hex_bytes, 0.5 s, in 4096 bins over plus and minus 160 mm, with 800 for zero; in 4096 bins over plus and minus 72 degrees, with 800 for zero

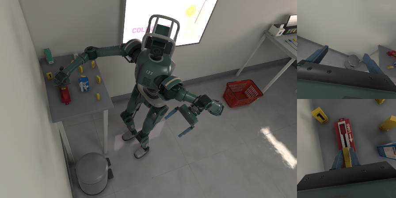R -452 1223 1035, -19 88 43, 91 0 41, 22. L 284 887 550, -70 54 -46, -56 -3 83, 110. Base. Camera 1298, 13 77 62, 99 -17 0

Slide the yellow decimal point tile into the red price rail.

9128785228BB7ED6A5B19800800800800800800000800800800
